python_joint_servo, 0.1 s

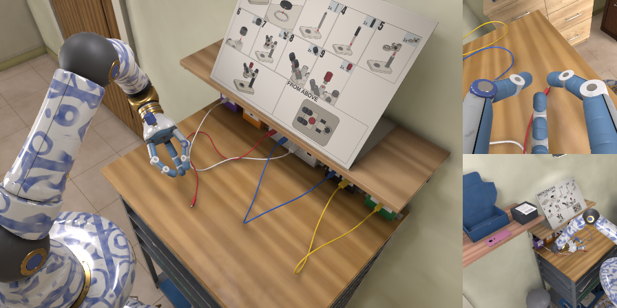R joints -34 48 21 98 130 -102 121, 397 143 962, 7 -91 -41, -70 24 -67, 22, tips 0 -19 147, 16 9 147, -16 10 147. Torso joints 534. Camera 259 -422 1655, 30 60 -75, 90 -44 0
arm.servo_j([-0.587, 0.836, 0.374, 1.703, 2.276, -1.774, 2.105])
arm.gripper.move(0.022)
arm.move_thumb(0.000, -0.019, 0.147)
arm.move_index(0.016, 0.009, 0.147)
arm.move_middle(-0.016, 0.010, 0.147)
torso.move(0.534)

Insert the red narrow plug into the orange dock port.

arm.servo_j([-0.578, 0.830, 0.349, 1.697, 2.332, -1.743, 2.234])
arm.gripper.move(0.029)
arm.move_thumb(0.000, -0.024, 0.147)
arm.move_index(0.021, 0.012, 0.147)
arm.move_middle(-0.021, 0.012, 0.147)
